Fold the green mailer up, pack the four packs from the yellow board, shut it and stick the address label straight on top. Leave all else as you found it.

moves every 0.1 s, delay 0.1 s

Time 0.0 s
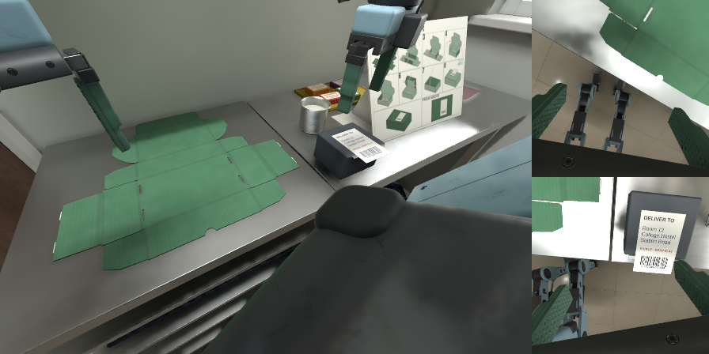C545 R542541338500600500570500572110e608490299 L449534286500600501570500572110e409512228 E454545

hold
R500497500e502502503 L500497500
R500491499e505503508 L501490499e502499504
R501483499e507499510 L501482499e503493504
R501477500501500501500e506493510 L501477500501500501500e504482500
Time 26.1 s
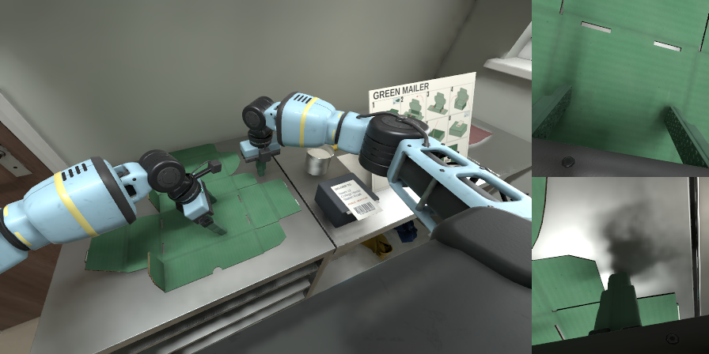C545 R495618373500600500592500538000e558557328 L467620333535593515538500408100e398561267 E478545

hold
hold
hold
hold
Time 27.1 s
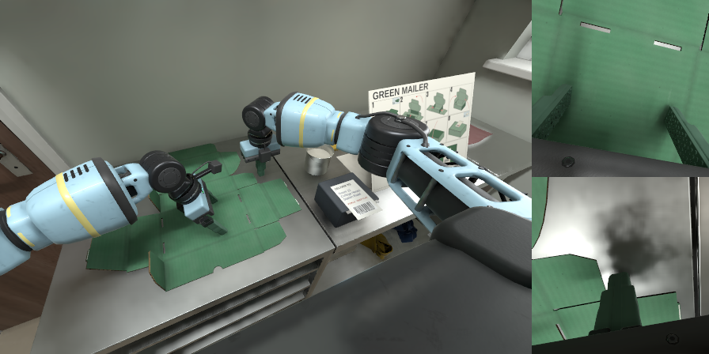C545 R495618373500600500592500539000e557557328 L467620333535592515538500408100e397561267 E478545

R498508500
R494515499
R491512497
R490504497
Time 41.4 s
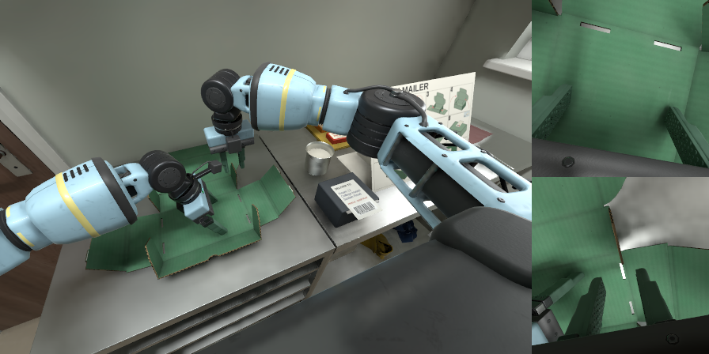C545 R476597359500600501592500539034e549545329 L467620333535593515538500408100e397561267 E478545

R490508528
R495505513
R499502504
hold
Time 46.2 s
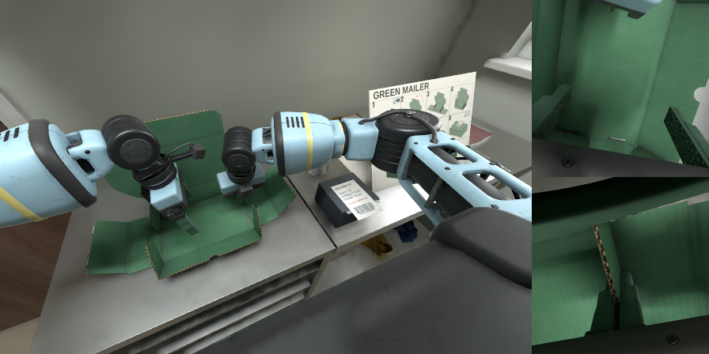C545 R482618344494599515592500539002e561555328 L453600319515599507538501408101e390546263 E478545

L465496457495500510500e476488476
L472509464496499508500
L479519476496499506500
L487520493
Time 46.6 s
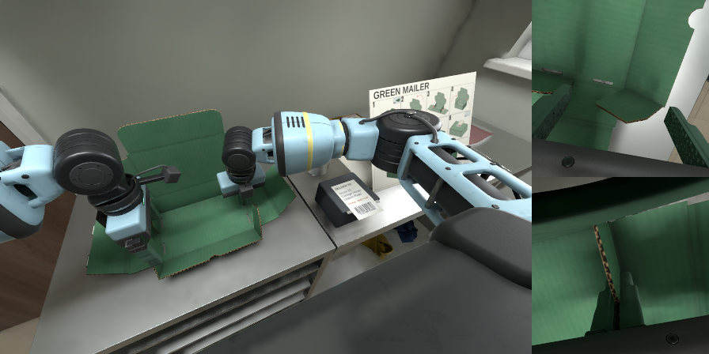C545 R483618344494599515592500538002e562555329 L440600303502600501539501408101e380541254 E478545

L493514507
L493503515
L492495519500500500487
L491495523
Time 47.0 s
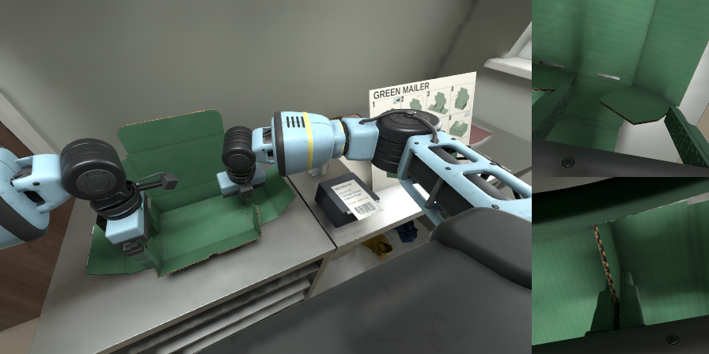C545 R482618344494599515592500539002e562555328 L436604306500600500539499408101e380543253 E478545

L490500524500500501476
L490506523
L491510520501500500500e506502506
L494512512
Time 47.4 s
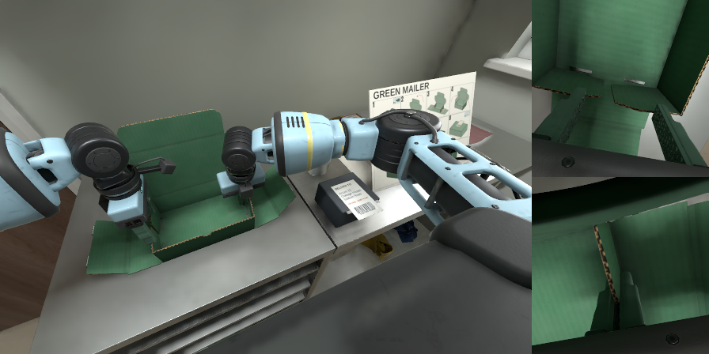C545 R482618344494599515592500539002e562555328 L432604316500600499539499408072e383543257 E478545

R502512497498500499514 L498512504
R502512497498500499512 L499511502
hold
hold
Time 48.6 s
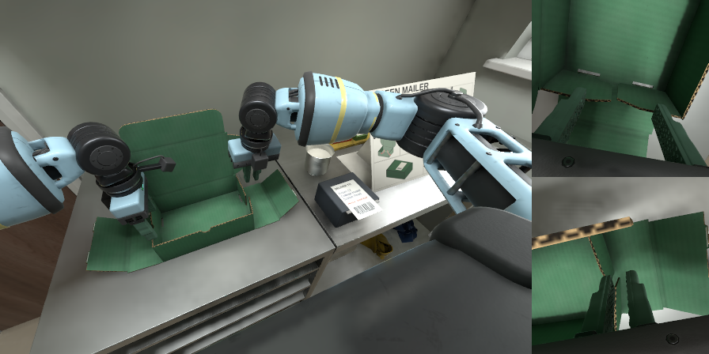C545 R494596349483598512592511538014e579546327 L432605317500600500538500408072e384544257 E478545

R545500520498501511495
R544505521499501511500
R541512520499501512500
R534526517499500512500
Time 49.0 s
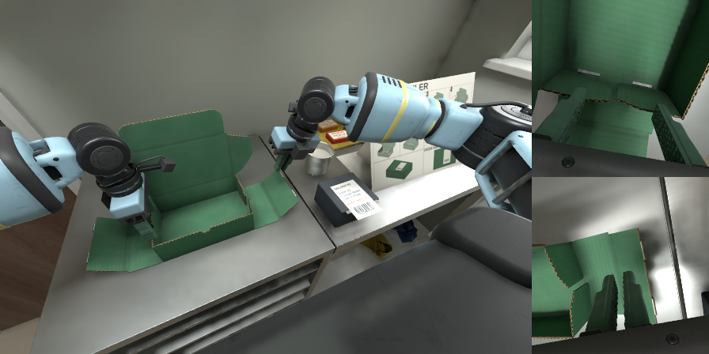C545 R511596356468594511589526537008e596548321 L432605317500600500538499408072e384544257 E478545

R523537513498500511500
R506542505497501511500
R495537500497501509500e504513495
R494521499498500505500
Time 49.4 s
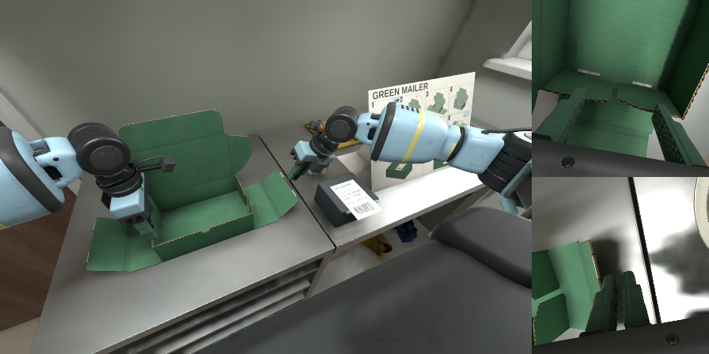C545 R518612359453588508584542535008e608556313 L432605317500600500538500408072e383544257 E478545

hold
hold
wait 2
R499502501
hold
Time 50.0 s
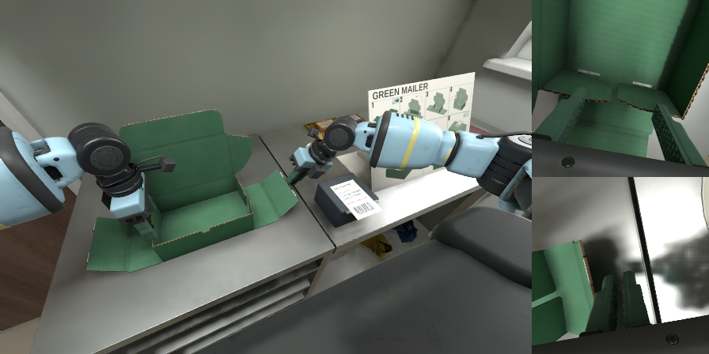C545 R517615359450586507582545535008e608557313 L432605317500600500538500408072e384544258 E478545

hold
R499501501
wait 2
R495499499497500506527
R491498497494500513500
R490498497493500516500
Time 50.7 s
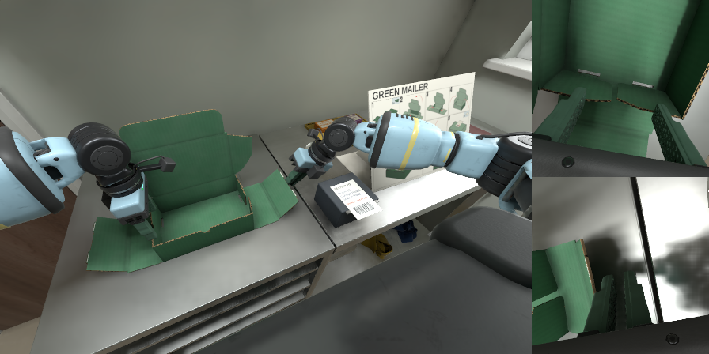C545 R516614358445583504580551533025e609559312 L432605317500600500538500408072e384544258 E478545

R489496497494500516526
R485495496494501515500
R479494493494501513511
R472494490496500510500
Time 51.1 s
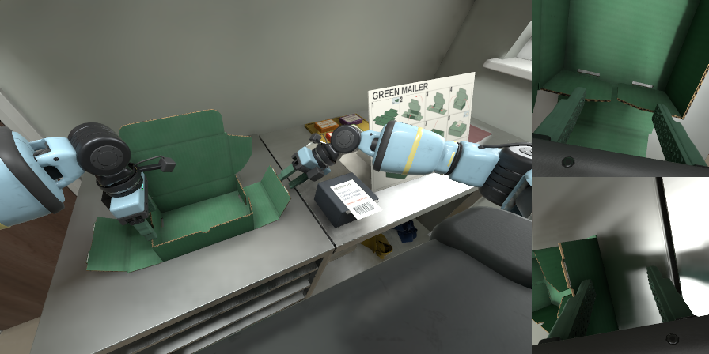C545 R511612356429571498567568528058e610562310 L432605317500600499538499408073e383544258 E478545

R468494489497500507500
R468496488e487502509
R469497489e486499511
R472496490e486498510 L498512502
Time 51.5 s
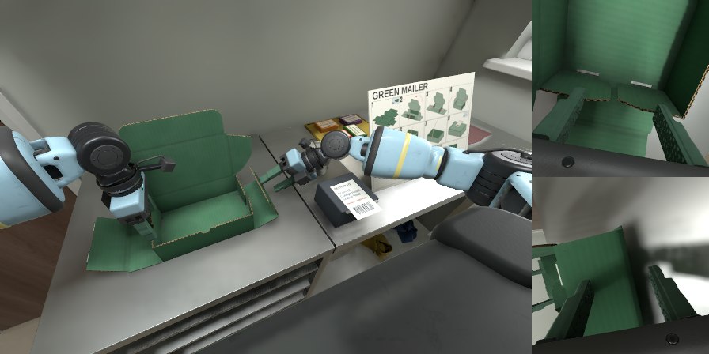C545 R499610351422562496560577524060e606565313 L432605317501600499538499408074e383544258 E478545

R475493491500499500496
R476489491501499498500
R475492488502499494500
R476496488504500490500
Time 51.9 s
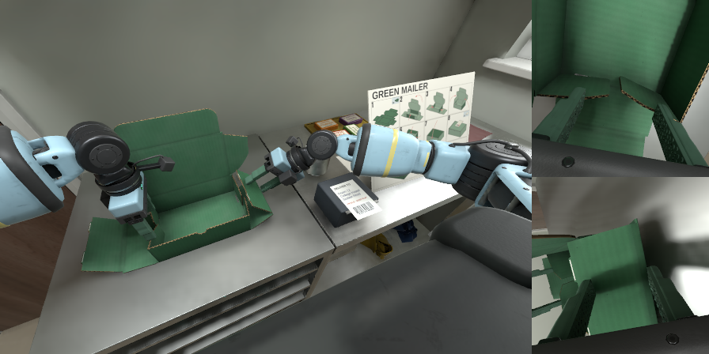C545 R489605347424565497562574526057e599561318 L431605317500600499538499408072e383544257 E478545

R480503490506501487503
R482506491508502487500
R481509491509503487500
R480511491509503487500
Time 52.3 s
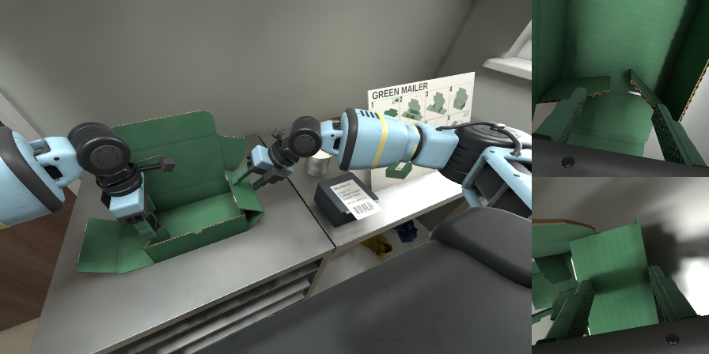C545 R484602345436576507574559532060e592556322 L431605317500600499538499408072e383544258 E478545

R479513492509502488500e467494512
R484518494509502489500e471497509
R489524497509502491490e476503506
R493528499508502492500
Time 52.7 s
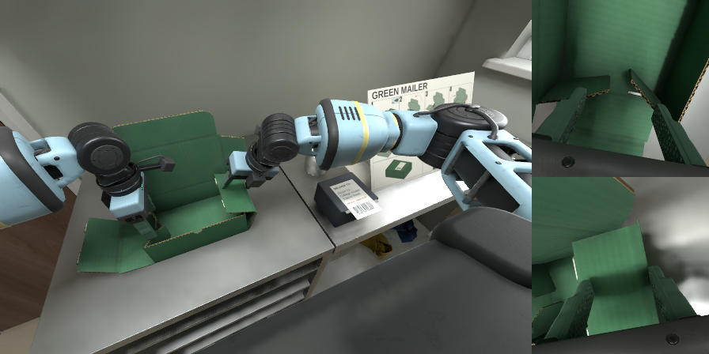C545 R478601344455585527586535537060e578550328 L431605318500600500538500408071e383544258 E478545

R494531500507501492500
R495534501507501491500
R495536501507500491493
R497502504498500501500 L497503504500500500500
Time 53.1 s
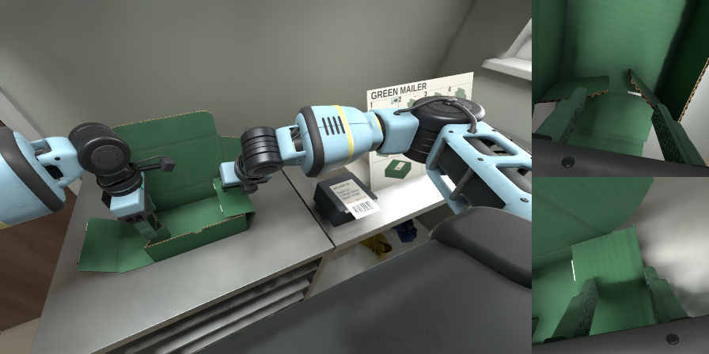C545 R479603344469584544592514537049e569548330 L431605318500600500538500408071e383544259 E478545

R496501503493499505500
R496502505496499504506
R499503501 L498502501500500500500
hold
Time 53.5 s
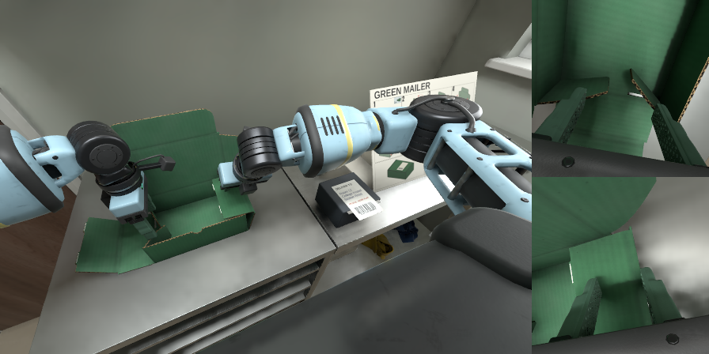C545 R479602343468585541591516537046e572548328 L432604317500600500538500408072e384543257 E478545

hold
hold
hold
R500504502495499504517 L496505500
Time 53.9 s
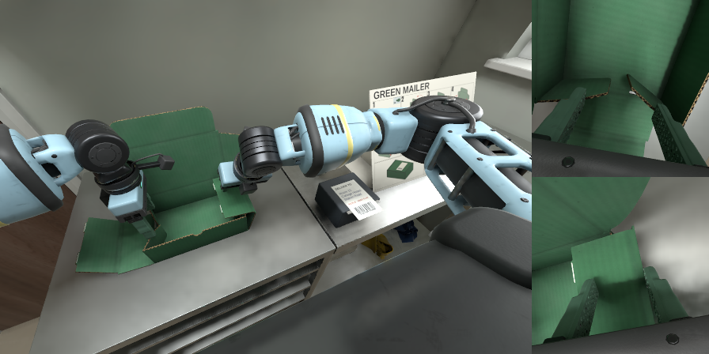C545 R479602343467585541591517538051e573548328 L431604318500600499538499408072e384543257 E478545

R501506503491498507500 L492505501
R501508504489498508500e516506496 L490506502
R499507503489498509500e516506496 L490508501
R499507502490499510500 L493513498
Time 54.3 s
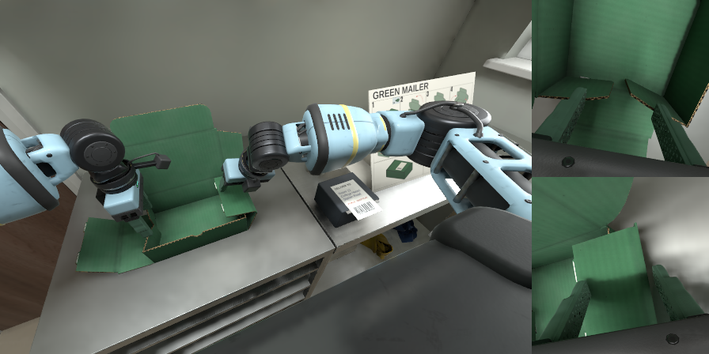C545 R478603344459586531588529537068e577550327 L429604319500600500538500407071e383543257 E478545

R499507500491499509492 L497517495
R495505499494499506500 L499518494
R492504498
R488503497 L499518495
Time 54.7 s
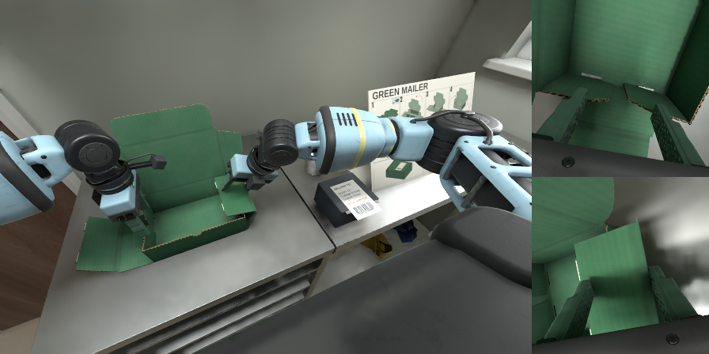C545 R477605344447583519582545534060e582554326 L427604318501600501538501408070e382544255 E478545

R488501496500500500500 L499518495499500501500
hold
R497501500
hold
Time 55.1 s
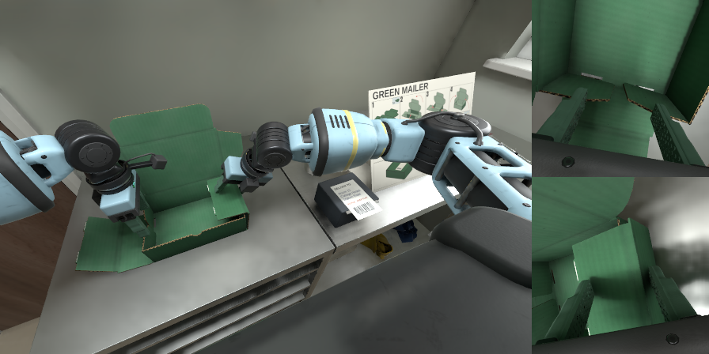C545 R474605342447582519582545534060e579555326 L427604318500600501539501408070e382543256 E478545

hold
L498517497499500500491
L498517498
hold
R498501500500500499497
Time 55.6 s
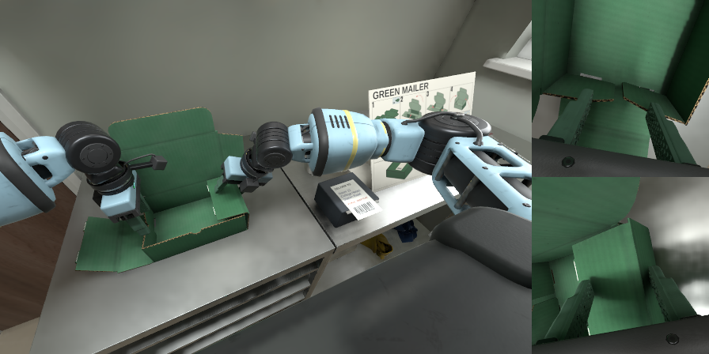C545 R474605342447582519582545534060e579555326 L427605318501600501539500408059e382544256 E478545

R498504500503501496500 L498514498
R497507500507502493500
R497509501509502492500
R498508502509502492500
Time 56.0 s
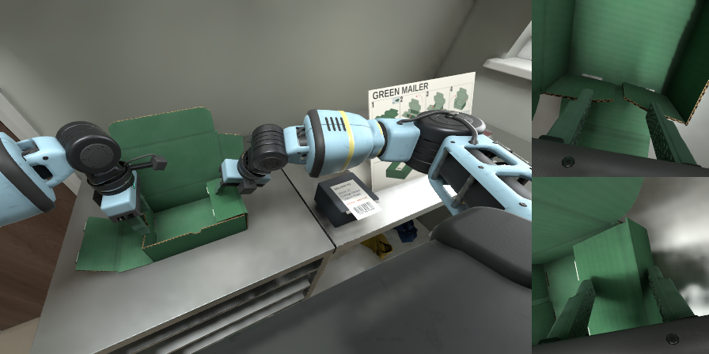C545 R473607342453584526586537536057e575554327 L427605319501600501539501408059e382544256 E478545

R498505501506501495500
R498503501
R499502501500500499500
hold
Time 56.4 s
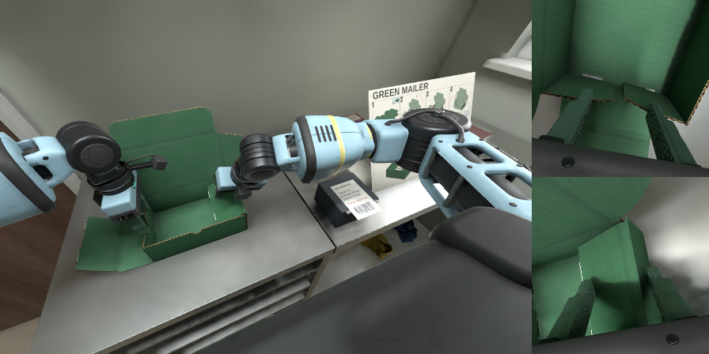C545 R473608342458585532588530537057e572554328 L427605319501600501539501408059e382544256 E478545

R499502501
R499503501500500499492
R500505501503501497500e494496501
R500507502506501494500
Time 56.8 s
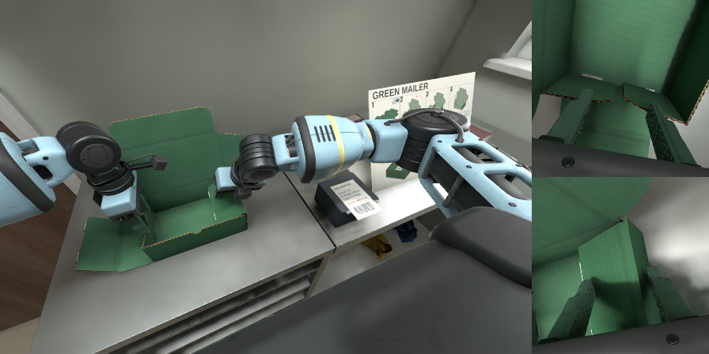C545 R473608342459585532588529537056e572554328 L427605319501600501539501408059e382544256 E478545

R500507502508501492500
R500508502508501492493
R501509502509501491500
R502512502509500490492
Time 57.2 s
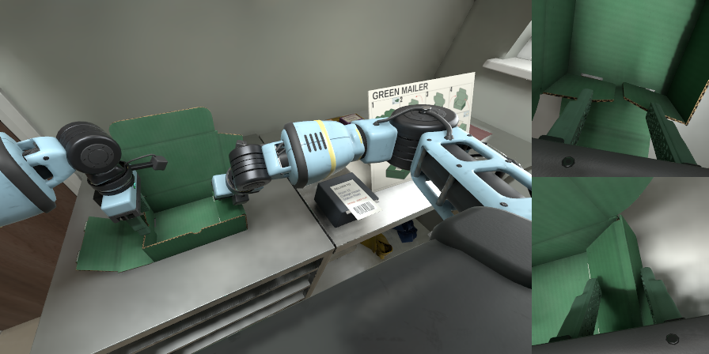C545 R474610343468585542591516538043e567553329 L427605319501600501539501408059e382544256 E478545

R503515503508500491494
R503517503506500493495
R504513503504500494500
R504506503503500495485
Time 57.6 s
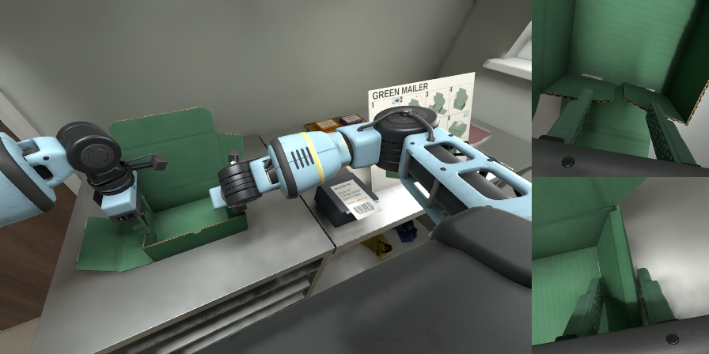C545 R475616344479582553592499538037e560554329 L427605319501600501539501408059e382544256 E478545

R503501503
R503498503500501498479
R504497504
R506498505500500498490
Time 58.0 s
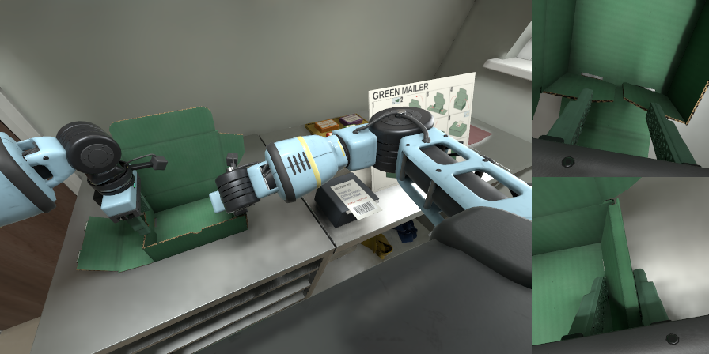C545 R476616344481582554592496539026e560554329 L427605319501600501539501408059e382544256 E478545

R505499504501500498490
R504498504501501498491
R502499503500501499494
R502499503500500499495
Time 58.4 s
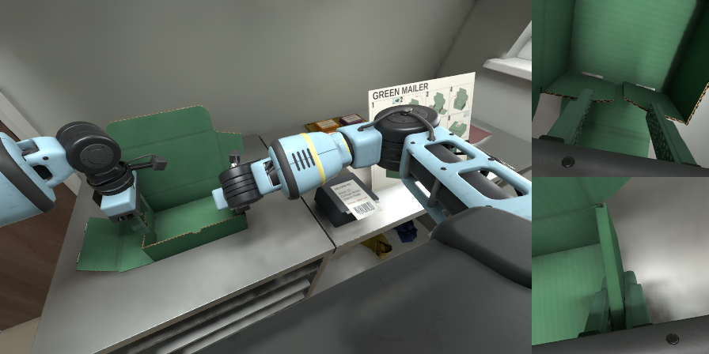C545 R478615344482582555592495538010e561553329 L427605319500600501539501408059e382544256 E478545

R502500503500500499495
R502501503
Re499496501
hold
hold
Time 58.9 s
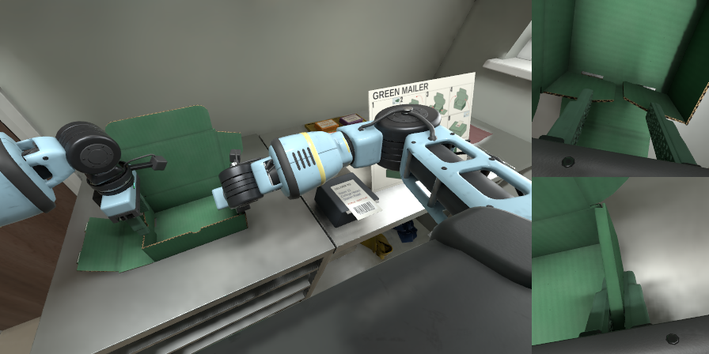C545 R478614344481582554592496538009e561552329 L427604318500600501539501408059e382544256 E478545

R502505503501500498507
R502510503
R502513503
R501513502500501498507
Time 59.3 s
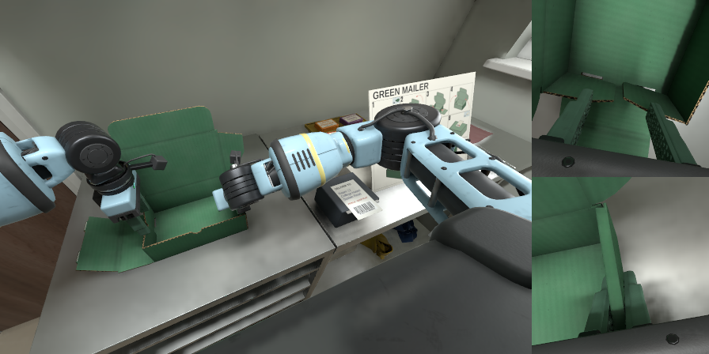C545 R478616344481582554592496539010e561553329 L427604318500600501539501408059e382544256 E478545

R501517502500501498500
R501520502 L498510498
R501519502 L494495496499493498500
L489478493499485495500
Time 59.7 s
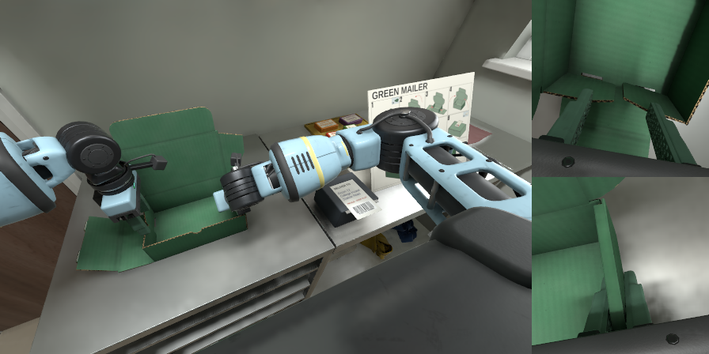C545 R477618345481582554592497538011e561554329 L427605319500600501539501408059e382544256 E478545

R501514503 L479473494501482494500e483488479
R501512503 L471483493501482494500e481491474
L466492492501482494500
R500511503 L467494492501483495500
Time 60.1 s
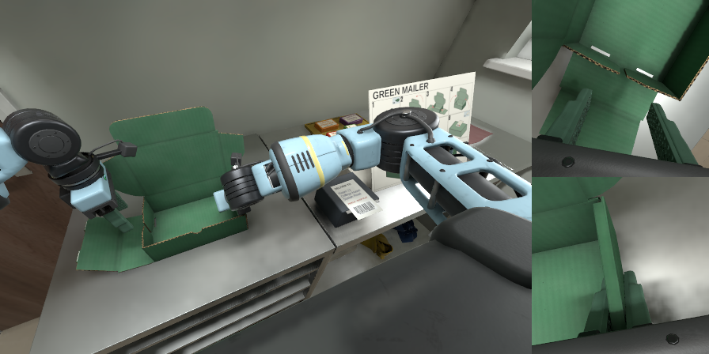C545 R478618344481583553592496538010e561554329 L419596315508600502560497420061e375541247 E478545

L479498495500490497500
hold
hold
L500501501500500500500
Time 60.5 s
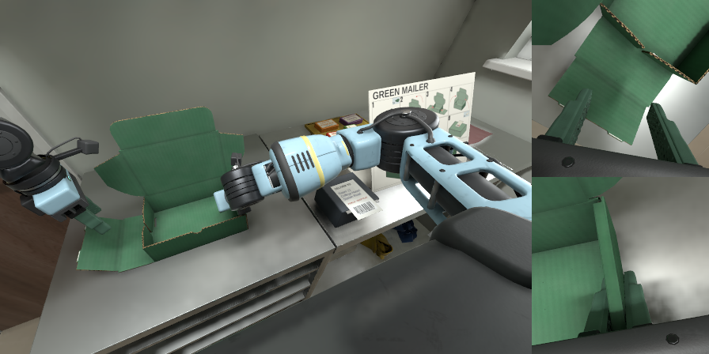C545 R478618344481583553592496538010e561554329 L410594312512599505572495430061e370541240 E478545

hold
hold
L499502502
hold
L499502503
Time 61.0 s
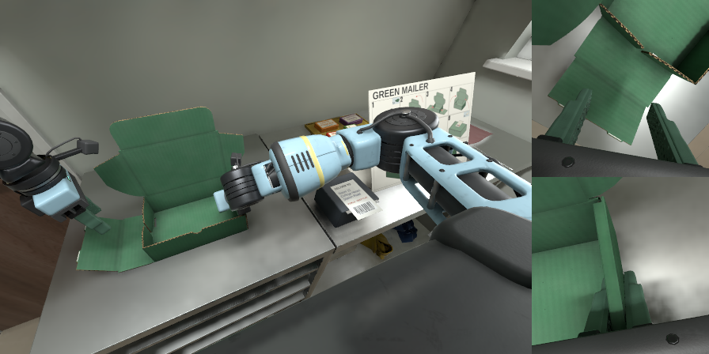C545 R478618344481583553592496538010e561554329 L410594312512599505572495430061e370541240 E478545

L499502503
hold
hold
R501511503503500499490 L493502499500492498460
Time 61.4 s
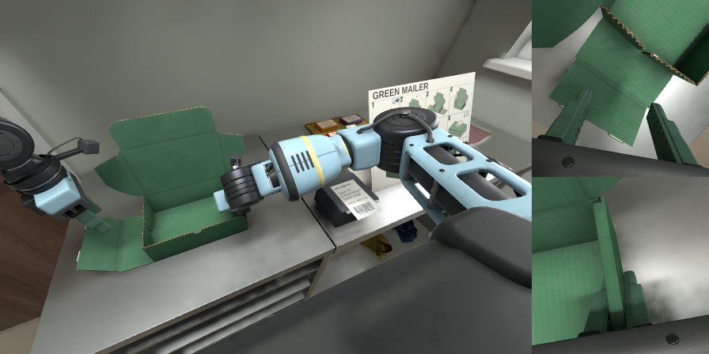C545 R478618344481583553592496538010e561554329 L410595313512599505572495430061e370541240 E478545

L486502497501485495460
L483502496501483494460
R501511503503500498500 L484502496501483495472
L484502496501483495500
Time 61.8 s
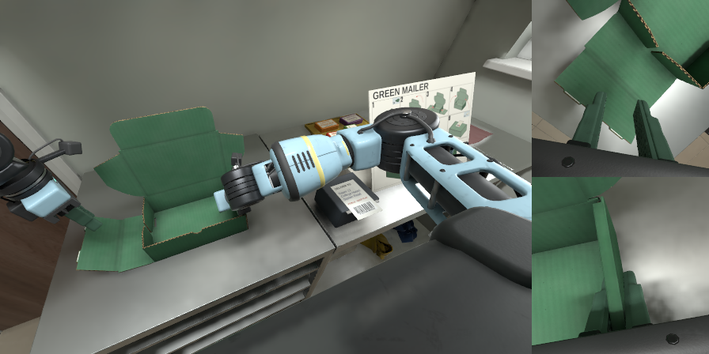C545 R478618344481583553592497538009e562554329 L405595311517598510584490446016e367543233 E478545

L484502496501483494500
L483502496501483494500e493500482
L483502497501483495500
L485503497501483495500
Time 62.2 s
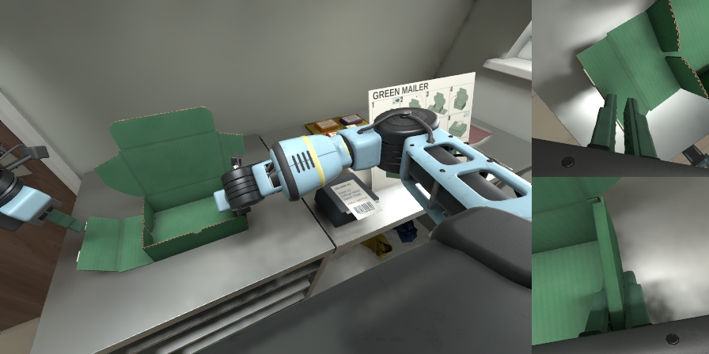C545 R478618344481583552592497538009e562554329 L399595309522596516593484466010e364544227 E478545

L486505497501483494500
L487507497501483494500
L488509498500483495500
L490511499500483495500
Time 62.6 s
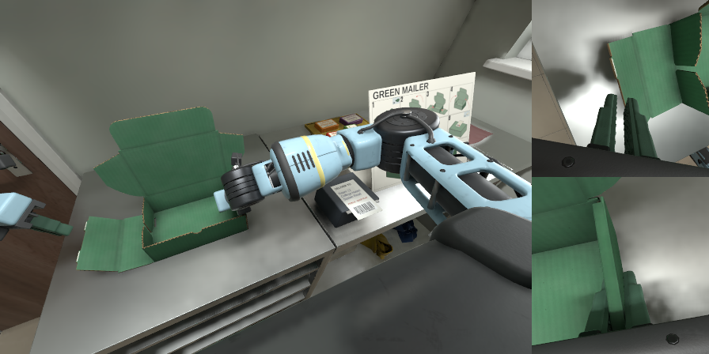C545 R478618344481583552592497538009e562554329 L393597307525594523597477491010e362545219 E478545

L491513500501483495500
L492514500502483495500
L493515500501483494500
L494516501501483494500
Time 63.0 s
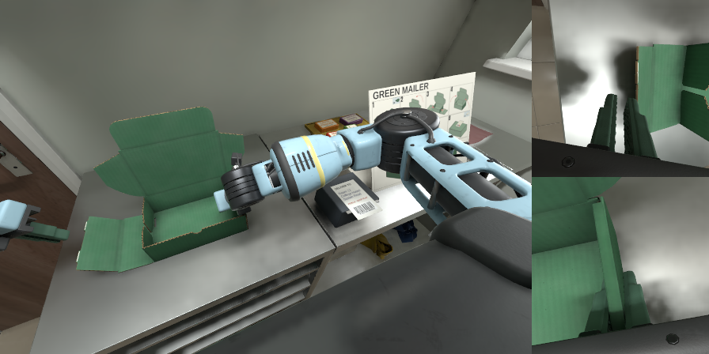C545 R478618344481583552592497538009e562554329 L388602306525591532593468518010e361548213 E478545

L497518502501484495500e499503492
L503526503502490493500e500506496
L509531505503496491526
L511522505505499488500
